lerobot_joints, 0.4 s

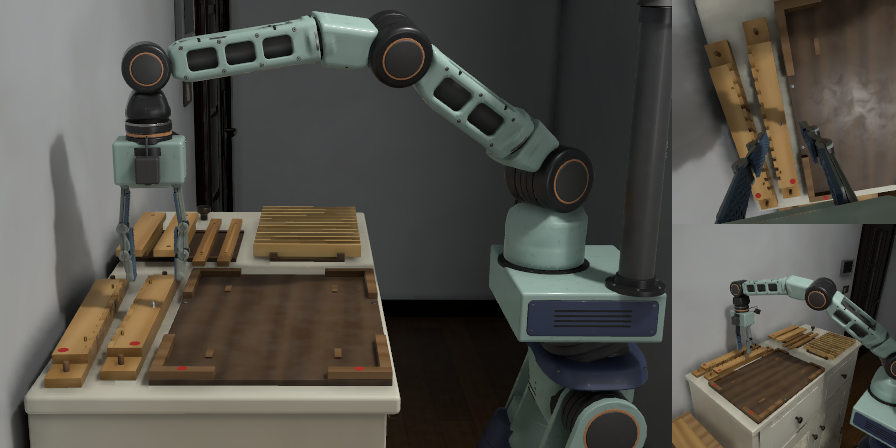R joints -28 49 -21 52 16 81 97, 636 204 83, 0 -1 -100, -100 -8 0, 55. Torso joints 409. Base. Camera 397 1505 480, -1 -97 -25, -100 1 1
{"j1.pos": -28.1, "j2.pos": 49.5, "j3.pos": -21.1, "j4.pos": 51.7, "j5.pos": 15.6, "j6.pos": 81.5, "j7.pos": 96.9, "grip.pos": 40, "t1.pos": 409.1, "forward.pos": 0.0, "left.pos": 0.0, "turn_left.pos": 0.0}

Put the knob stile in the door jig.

{"j1.pos": -27.0, "j2.pos": 53.1, "j3.pos": -21.4, "j4.pos": 48.9, "j5.pos": 16.7, "j6.pos": 80.6, "j7.pos": 100.5, "grip.pos": 40, "t1.pos": 409.2, "forward.pos": -0.3, "left.pos": 0.0, "turn_left.pos": 0.0}
